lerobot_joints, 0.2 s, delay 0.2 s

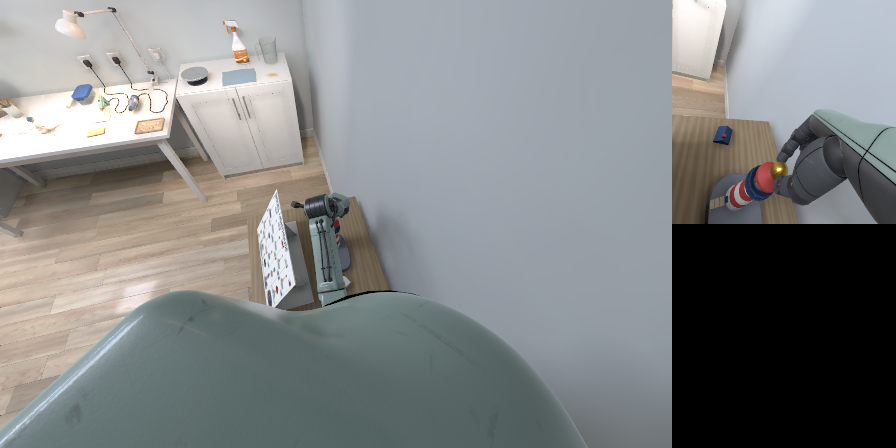R joints -45 10 99 -22 -79 35, 514 350 1008, 0 0 -100, 99 14 0, 8, tips 15 38 149, 25 76 150, 9 54 83, -13 50 74. Torso joints 838. Base. Head 35 58. Camera 87 39 1803, 44 30 -85, 57 -82 0
{"j1.pos": -44.9, "j2.pos": 10.3, "j3.pos": 99.3, "j4.pos": -21.6, "j5.pos": -79.1, "j6.pos": 35.4, "grip.pos": 7, "thumb_x.pos": 14.7, "thumb_y.pos": 37.9, "thumb_z.pos": 148.8, "index_x.pos": 24.7, "index_y.pos": 75.6, "index_z.pos": 149.8, "middle_x.pos": 8.6, "middle_y.pos": 53.5, "middle_z.pos": 83.4, "ring_x.pos": -13.4, "ring_y.pos": 49.7, "ring_z.pos": 74.4, "t1.pos": 837.5, "forward.pos": 0.0, "left.pos": 0.0, "turn_left.pos": 0.0, "pan.pos": 35.0, "tilt.pos": 57.9}

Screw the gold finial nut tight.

{"j1.pos": -45.0, "j2.pos": 10.3, "j3.pos": 99.3, "j4.pos": -21.6, "j5.pos": -79.2, "j6.pos": 35.5, "grip.pos": 11, "thumb_x.pos": 19.1, "thumb_y.pos": 32.4, "thumb_z.pos": 148.7, "index_x.pos": 21.0, "index_y.pos": 81.3, "index_z.pos": 149.5, "middle_x.pos": 8.6, "middle_y.pos": 53.5, "middle_z.pos": 82.6, "ring_x.pos": -13.4, "ring_y.pos": 49.3, "ring_z.pos": 73.7, "t1.pos": 837.5, "forward.pos": -0.1, "left.pos": 0.0, "turn_left.pos": 0.0, "pan.pos": 34.9, "tilt.pos": 57.9}
